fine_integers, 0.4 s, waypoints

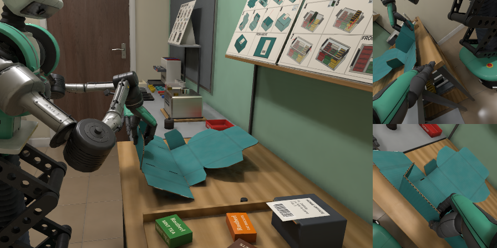R 411 1 90, -28 -1 -96, 94 22 -28, 0, tips 16 40 124, 19 53 125, 4 51 123, -13 48 120, -28 51 109. L 402 375 7, -1 -1 -100, -6 100 0, 28, tips 56 -104 75, 26 -141 100, 4 -153 102, -18 -145 98, -40 -123 85. Base. Camera 313 -1041 459, 24 93 -28, 97 -24 3
41058,112,8992,-18203,-22749,2747,0,1566,4027,12373,1852,5324,12481,424,5099,12346,-1258,4752,12046,-2801,5142,10929,40243,37475,721,865,-31332,81,2839,5564,-10384,7467,2624,-14134,9991,428,-15312,10170,-1752,-14460,9763,-3978,-12300,8487,0,0,0

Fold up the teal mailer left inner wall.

39696,81,6068,-18973,-23662,1568,0,1544,6608,11171,1974,3569,11702,479,4666,12084,-1223,4603,11971,-2795,5140,10930,40356,35792,708,867,-31416,103,2897,5497,-10368,7464,2624,-14331,9690,420,-15316,10164,-1746,-14474,9746,-3974,-12303,8482,-9,3,2
